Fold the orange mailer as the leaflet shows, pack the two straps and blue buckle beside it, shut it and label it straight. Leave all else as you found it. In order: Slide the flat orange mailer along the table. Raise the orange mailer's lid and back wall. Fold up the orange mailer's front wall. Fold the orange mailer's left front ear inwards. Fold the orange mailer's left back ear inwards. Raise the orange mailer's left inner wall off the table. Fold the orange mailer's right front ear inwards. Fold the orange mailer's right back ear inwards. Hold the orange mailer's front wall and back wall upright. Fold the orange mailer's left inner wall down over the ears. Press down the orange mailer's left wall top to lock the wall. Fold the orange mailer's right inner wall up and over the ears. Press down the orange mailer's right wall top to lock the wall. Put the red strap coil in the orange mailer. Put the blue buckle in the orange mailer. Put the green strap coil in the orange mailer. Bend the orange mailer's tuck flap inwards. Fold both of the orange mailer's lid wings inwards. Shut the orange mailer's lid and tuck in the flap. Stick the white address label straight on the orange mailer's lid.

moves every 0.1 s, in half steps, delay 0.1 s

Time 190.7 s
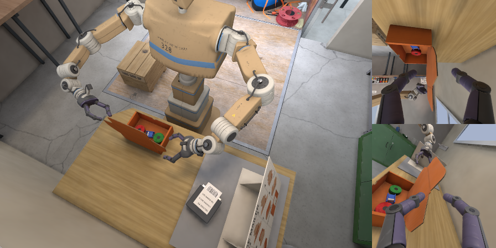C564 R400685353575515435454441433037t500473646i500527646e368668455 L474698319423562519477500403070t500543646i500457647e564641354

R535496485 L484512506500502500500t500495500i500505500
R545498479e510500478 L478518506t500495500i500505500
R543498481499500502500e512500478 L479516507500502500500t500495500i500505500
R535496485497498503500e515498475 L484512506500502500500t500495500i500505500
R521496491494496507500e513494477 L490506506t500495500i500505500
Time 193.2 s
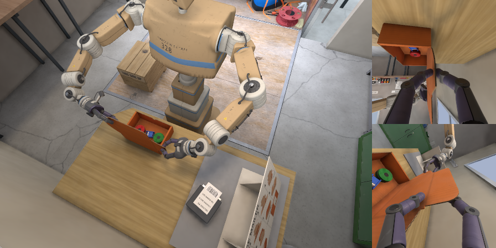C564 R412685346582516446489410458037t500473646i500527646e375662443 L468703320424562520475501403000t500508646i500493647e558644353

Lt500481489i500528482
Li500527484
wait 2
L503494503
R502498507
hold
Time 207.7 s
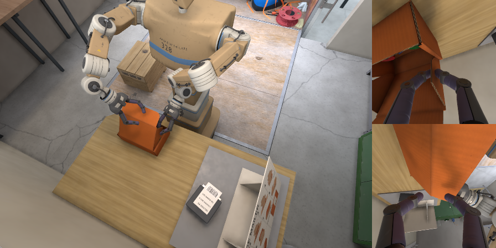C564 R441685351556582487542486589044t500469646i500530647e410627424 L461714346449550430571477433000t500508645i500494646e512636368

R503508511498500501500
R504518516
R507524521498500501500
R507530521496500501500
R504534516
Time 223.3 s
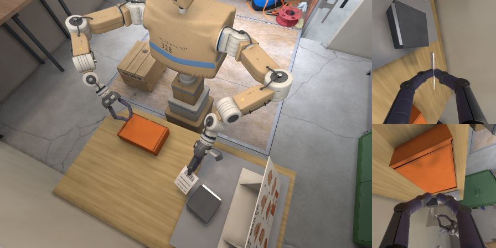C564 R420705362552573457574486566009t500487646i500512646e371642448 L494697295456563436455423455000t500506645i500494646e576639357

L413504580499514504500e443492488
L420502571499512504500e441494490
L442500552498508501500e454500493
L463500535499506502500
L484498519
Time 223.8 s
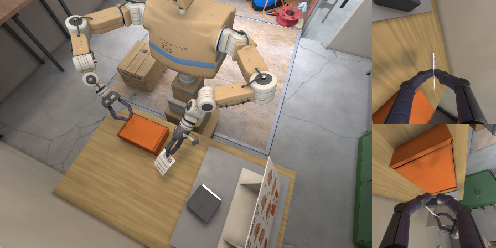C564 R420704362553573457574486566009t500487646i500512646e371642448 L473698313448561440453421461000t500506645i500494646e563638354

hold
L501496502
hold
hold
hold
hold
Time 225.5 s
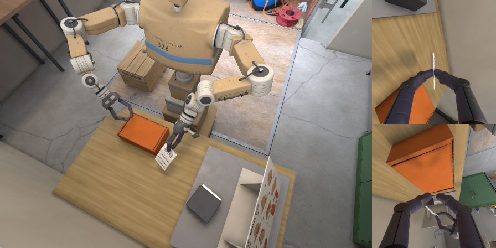C564 R420704362557573462567486573009t500487646i500512646e363642442 L478698320453560435458421456000t500506645i500494646e563638369

B493448561
B492441569
L497496503 B492439571
B492436574
B492438573
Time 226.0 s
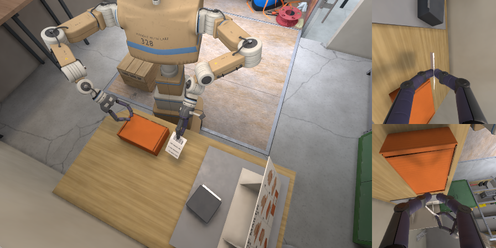C564 R421704363565573479546485588009t500487646i500512646e345642425 L487698337472560425470421447000t500506645i500495646e557639407

B492439572
B493443567
Lt500488494i500516492 B493447562
B493454554
B494461545
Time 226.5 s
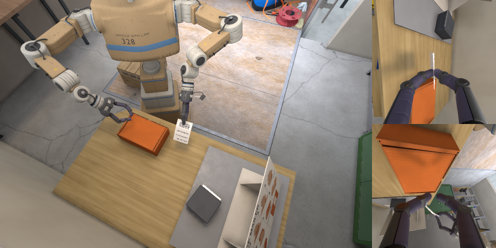C564 R422705363568573497521485597009t500487646i500512646e333642405 L492698355492560421485421441000t500506645i500494646e543639439

B495470535
B497481523
B499491511
hold
hold
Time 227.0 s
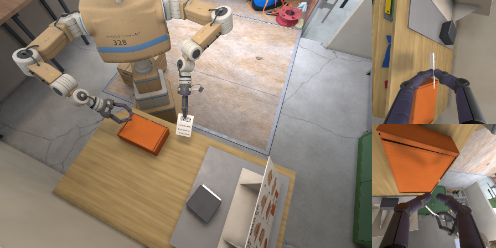C564 R422705363568573501515485598009t500487646i500512646e331642398 L493698360497560420489421440000t500506645i500494646e537639449

hold
hold
R483498493504510495500 L480498505500502500500
R464498482507520490500 L457500505498504499500
R441498467512532480500 L424500504496508501500
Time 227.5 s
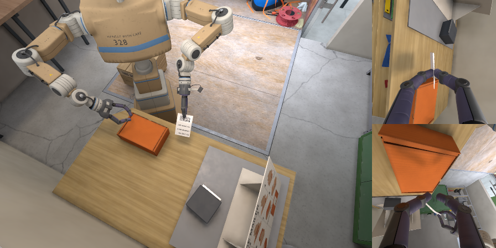C564 R419705361571571497522482596009t500487646i500512646e326644399 L489698360496560420488420441000t500506645i500494646e535639447

R425496456516540473500 L396502507496510501500
R434498463513534475500 L382504507496512501500
R455498475509524482500 L376502507493512502500e423506448
R480498488505512491500 L377504509493512502500e416504452
L377504509493514502500
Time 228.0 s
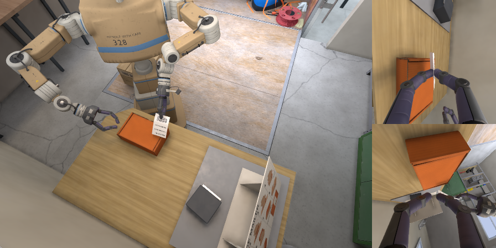C564 R405704352580558484541466585009t500487646i500512646e311652405 L453700361485555418482417447000t500506645i500494646e517640434

L383504509493512502500
R503496505500500500500 L393508510494510500500
L421514507494508500500
L455520506496506501500
R503498503 L483524508502504499500
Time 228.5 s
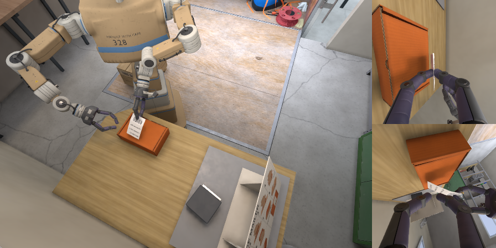C564 R405704352580558484541466584009t500487646i500512646e311652405 L432704361479552417479415452000t500506645i500494646e499645427

L498526508507500496500
L502522507514500494500
L504520507522500489500
L504516507527500487500
L504512507528500487500
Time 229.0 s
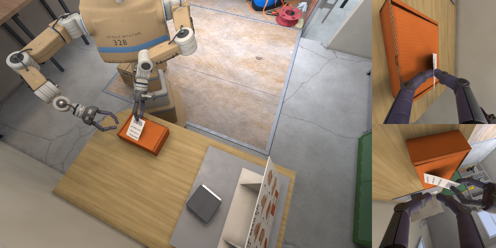C564 R405704352580558484541466584009t500487646i500512646e311652405 L432711363483566426472425440000t500506645i500494646e494645426

L504510507527500487500
L503506505525500486500
L503504505519500491500
L503500505512500495500
L503498505507500498500
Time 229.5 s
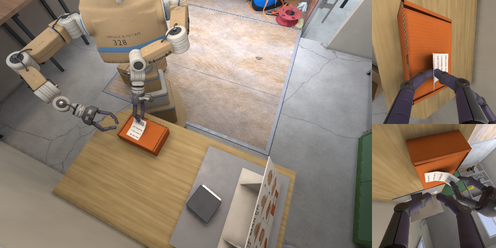C564 R405704352580558484541466584009t500487646i500512646e311652405 L432714364490581442466442426000t500506645i500494646e487643426

hold
L501498502
hold
hold
hold
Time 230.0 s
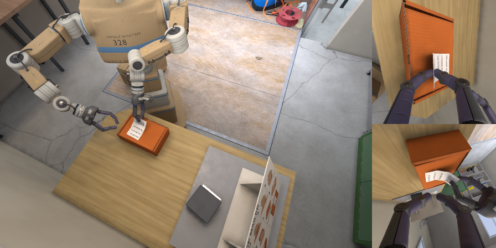C564 R405704352580558484541466584009t500487646i500512646e311652405 L432714364490581442465443426000t500506645i500494646e486643426

R503496503 L503498503
R505496504
hold
L503496503
hold
hold
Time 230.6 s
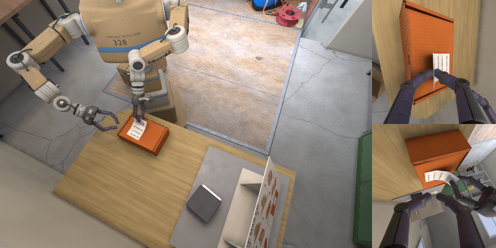C564 R405704352580558484541466584009t500487646i500512646e312652405 L432714364490581442466443426000t500506645i500494646e486643426

R510502501 L503498503500498500500
R519510499 L504498501
R533518495 L504498501500496500500
R541526493 L504496501500496500500
R546528492 L506496502500496500500
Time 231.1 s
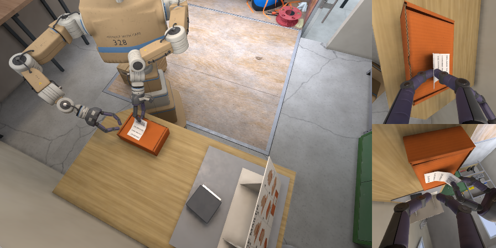C564 R410708350580558484541466584009t500487646i500512646e317655402 L433714364492581442467443425000t500506645i500494646e486643426

R546528492 L506498502500496500500
R543528493
R543526493
R537520496 L501496502
R523512498 L501496502
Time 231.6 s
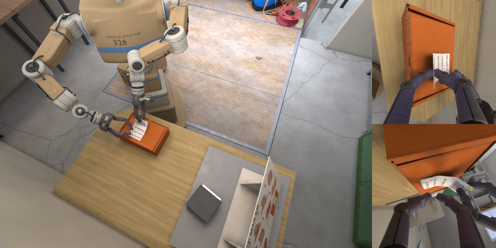C564 R422716348580558485541466585009t500487646i500512646e329660398 L434714363493581442469443424000t500506645i500494646e485643426

R512504501
hold
R501496502
hold
hold
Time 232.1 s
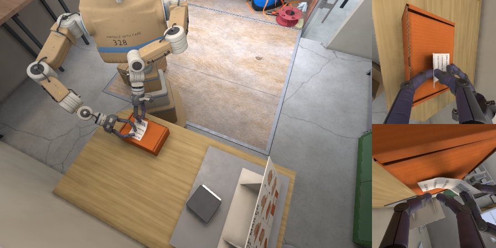C564 R425718347580558484541466584009t500487646i500512646e330661398 L433714363493581442469443424000t500506645i500494646e485643426

R501500502502496507500
R503506503506494514500
R503512503506494514500
R503514505505496512500
R503512505504498507500
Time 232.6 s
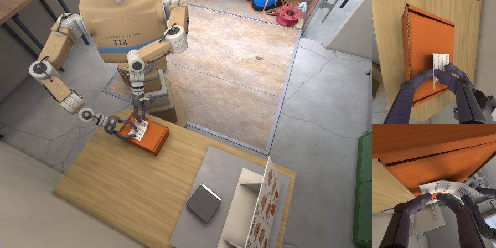C564 R425721347575565490541466585009t500487646i500512646e336658397 L434714363493581442469443424000t500506645i500494646e485643426

R501508502
hold
hold
R500504506t500497502
Rt500496502
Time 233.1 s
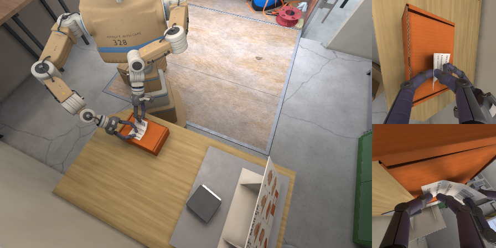C564 R425721347575566491541466585006t500489645i500512646e337658396 L433714363493581442469443424000t500506645i500494646e485643426

Lt500491496i500512495
Rt500495502 Lt500497499i500504499
L503498505t500501500i500499500
Rt500494503 Lt500503500i500497500
Lt500505500i500495500
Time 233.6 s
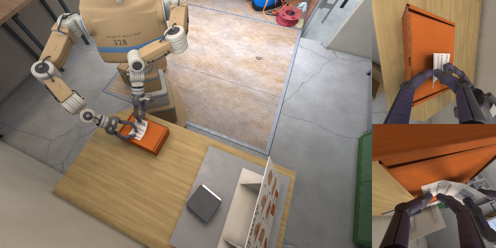C564 R425721347575566491541466585006t500489645i500512646e337658396 L434714363493581442469443424000t500508645i500492646e485643426

Rt500493503 Lt500509500i500491500
Lt500507500i500491500
Rt500492503 L503496505i500492500
Li500494500
L504496507t500501501
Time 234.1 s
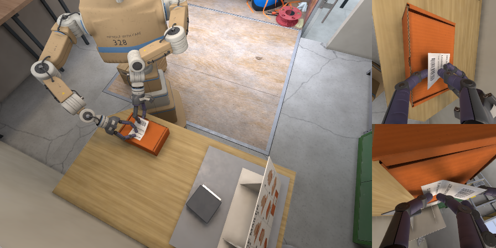C564 R425721347575566491541466585006t500489645i500512646e337658396 L434714363493581442469443424016t500516645i500483647e486643426

Rt500491503
Li500499499
Rt500490503 L504496507
Li500500499
Rt500490503 Li500501500
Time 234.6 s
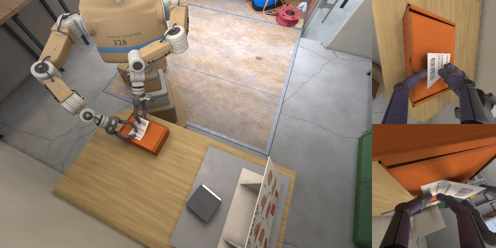C564 R425721347575566491541466585007t500488646i500512646e337658396 L434715364493581442469443424018t500517646i500482646e486643426

Rt500490503 L502494507
Rt500490503 Li500501500
Rt500490503 L503496505i500501500
L505496505
Rt500489503 Li500501500
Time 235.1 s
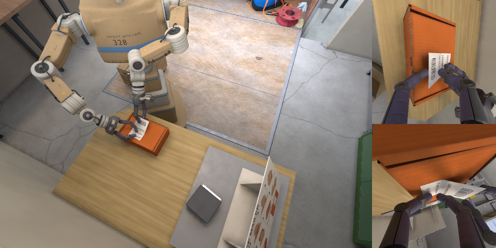C564 R425721347575566491541466585008t500488646i500512646e337658396 L434714364493581442469443424016t500517646i500484647e486643426

L503496505
L503498505
L503498505
Rt500489504 L503496505
hold
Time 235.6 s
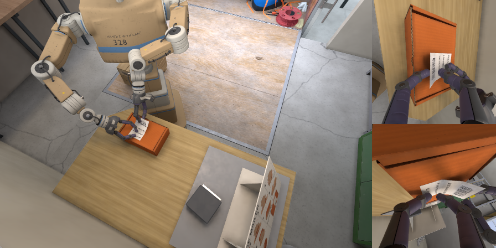C564 R425721347575566491541466585008t500487645i500512646e337658396 L434714365493581442469443424016t500517646i500484647e486643426

L501498502
hold
hold
hold
L502498507t500504500i500495500
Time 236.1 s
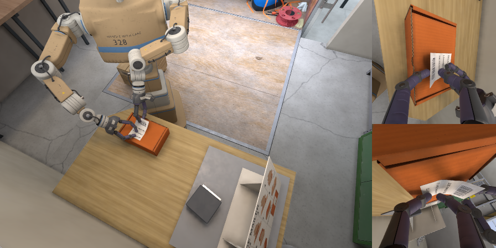C564 R425721347575566491541466585008t500487646i500512646e337658396 L434714365493581442469443424016t500517646i500484647e486643426

L506498510
L508498515
L509500519
L509500521
L511500522
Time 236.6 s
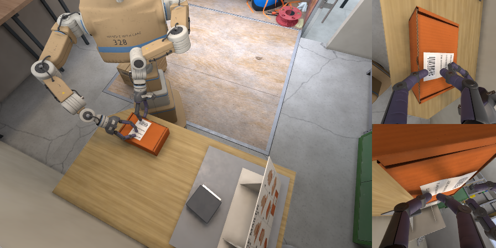C564 R425721347575566491541466585008t500487646i500512646e337658396 L436715369493581442469443424024t500520646i500480647e489643426

L511500522
Rt500490503 L509500519
L508500515
L506498510
L502498507
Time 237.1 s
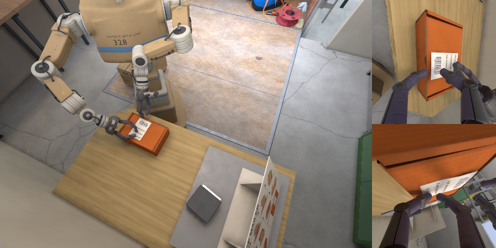C564 R425721347575566491541466585008t500487646i500512646e337658396 L438715373493581442469443424024t500521646i500480647e492643426

hold
hold
R502498509499502502500 L506484516498500501500e502484501
R506490514499504502500t500490503 L510472532494500500500e509464507
R511488522500504500500t500492503 L513464543493500502500e509448511
R513490527500504500500t500496501 L516460548493500504500e510440515
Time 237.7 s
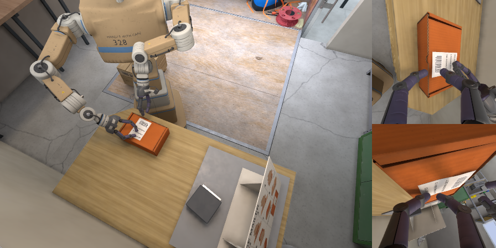C564 R426720349574566489542466584015t500481648i500512646e335657397 L439712377492579439469440426024t500521646i500480647e493636428

R512500524t500501500 L515458550493500502500e507436519
R511510520t500505499 L515458550495500503500e502438521
R506514514t500507498 L516460548495498503500e499438525
R502514509t500506498 L516460548493498502500e497444526
R502504509t500504499e507496498 L513458549493500502500e498446529
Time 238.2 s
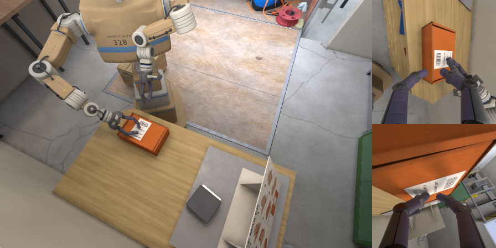C564 R428721353574566488544466584009t500487646i500512646e335659397 L443700391490574433472434431024t500521646i500480647e493618434

R503494511 L514460547495500503500e497444534
R508486517 L513468537495500503500e496454528
R511486522t500499500 L508480525
R511498522 L504490514
R509510519 L501496504500500500500
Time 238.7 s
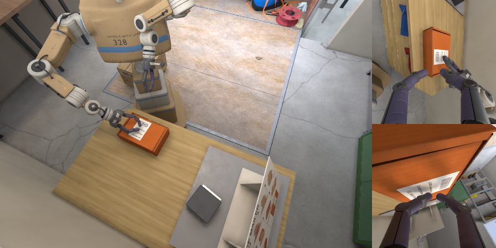C564 R430720356574566488544466583008t500488646i500512646e334657397 L445693399489571431473431433024t500521646i500480647e492608440

R507512512
R502508507
R502502507
R504494509
R506488514t500498501
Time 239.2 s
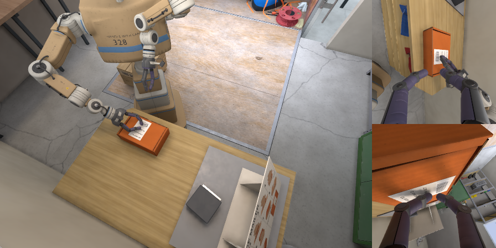C564 R431721358574566488544466583007t500488645i500512646e334658397 L445693399489571431473431433024t500521646i500480647e492608440

R509486519
R511494522
R511504522
R508510515
R504512509
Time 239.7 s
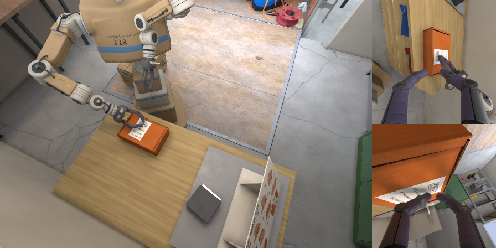C564 R433721363574566488544466583009t500487646i500512646e334658397 L445693399489571431473431433024t500521646i500480647e492608440

R500504506t500501500
R502498509t500499500
R505490512t500499501
R510484517t500498501
R511490522
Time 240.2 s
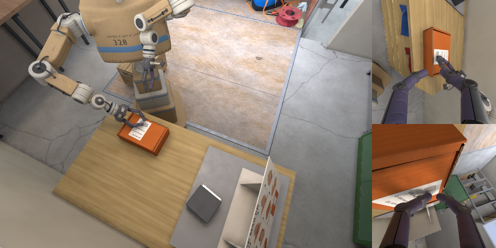C564 R434720365574566488543466583009t500487646i500512646e334658397 L445693399489571431473431433024t500521646i500480647e492608440

R512502524
R510512517
R504514509
R501510504
Rt500499500
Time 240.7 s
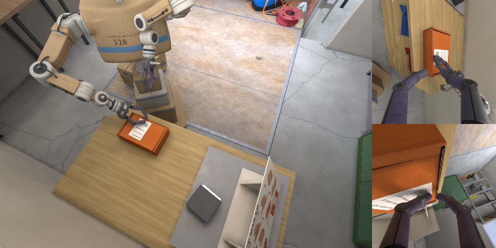C564 R436722368574566488544466583008t500488646i500512646e334659397 L445693399489571431473431433024t500521646i500480647e492608440

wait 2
Rt500497501
Rt500496502
L500496506
hold
Rt500496502
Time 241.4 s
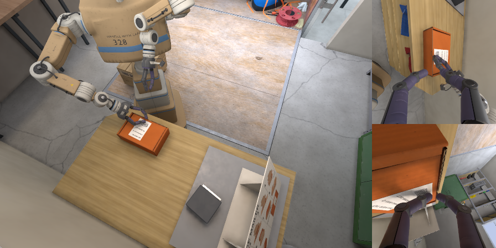C564 R436722368574566488543466584007t500489645i500512646e334660397 L445693399489571431473431433024t500521646i500480647e492608440

R500506506t500495502
Rt500495503
hold
R500500506t500495503
R499492504
R494478500t500495502
R485464494
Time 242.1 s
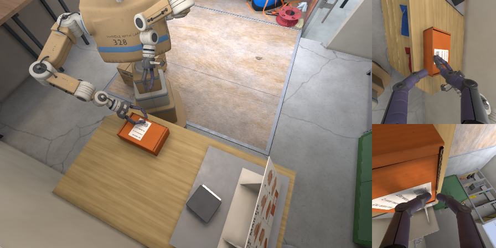C564 R435720368574566488544466583012t500484648i500512646e334658397 L445693399489571431473431433024t500521646i500480647e492608440

R474454489t500502499
R467454485t500504498
R471462486
R478470490
R489484495
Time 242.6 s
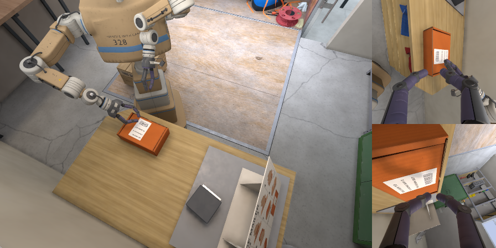C564 R428710364574566488544466583009t500487646i500512646e328652398 L445693399489571431473431433024t500521646i500480647e492608440

L501498502
hold
hold
R495488503t500494500i500506501 Lt500505500i500495500
R487478501t500482500i500518501 Lt500517500i500483500
R476462495t500475500i500525500 Lt500517500i500483500
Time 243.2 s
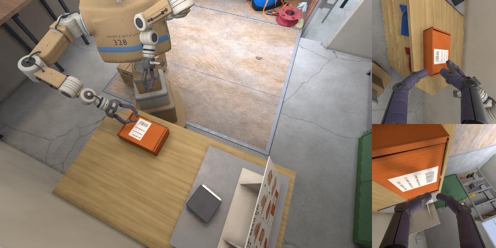C564 R426708363574566488544466583014t500484646i500515647e326651399 L445693399489571431473431433029t500523646i500478647e492608440

R468450495
R464446494e476468510
R466448495e480466511
R474460497
R484472498
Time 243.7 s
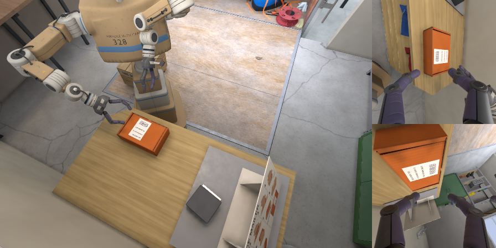C564 R417696361574566488544466583060t500461646i500538646e319643402 L445693399489571431473431433059t500538646i500462647e492608441

R494484498
hold
hold
hold
hold
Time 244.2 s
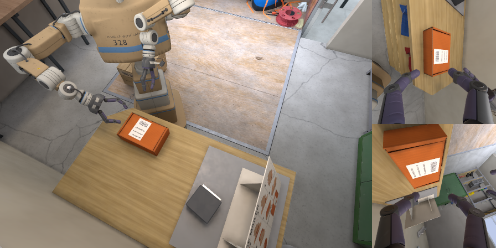C564 R416693360574566489543466583060t500461646i500538646e319642402 L445693399489571431473431433059t500538646i500462647e492608441

hold
hold
hold
hold
hold
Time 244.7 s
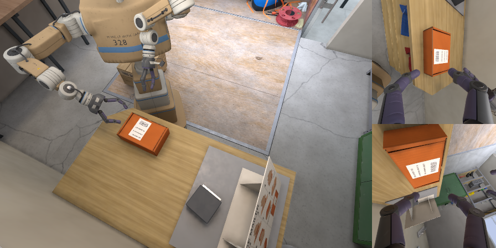C564 R416694360574566489543466583060t500461646i500538646e319642402 L445693399489571431473431433059t500538646i500462647e492608441

done
